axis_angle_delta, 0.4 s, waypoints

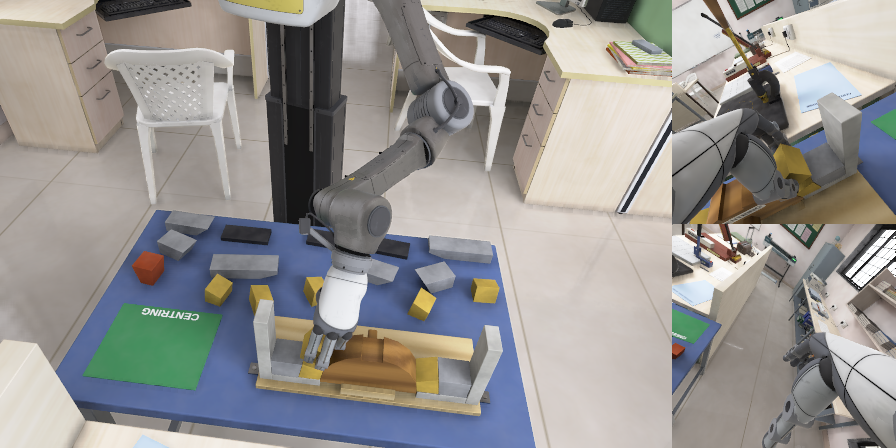R 489 -376 495, 0 0 -100, 100 0 0, 104, tips 9 -10 133, 25 112 135, 7 113 135, -11 113 131. L 702 416 112, 3 -18 -98, -96 -29 2, 42, tips 14 -21 134, 26 -79 135, 7 -79 135, -11 -47 60. Base. Camera 1141 606 799, -70 -27 -66, -39 92 4

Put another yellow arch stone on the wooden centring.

right position: 0.0 0.0 0.0
left position: -0.1 0.2 -0.7; rotation: 0.35 -0.81 0.48 0.4; gripper: 2.8; thumb: 0.2 -2.3 -0.5; index: -0.2 1.2 -0.2; middle: -0.1 1.1 -0.3; ring: 0.0 0.0 0.0
base: 0.0 0.0 0.0
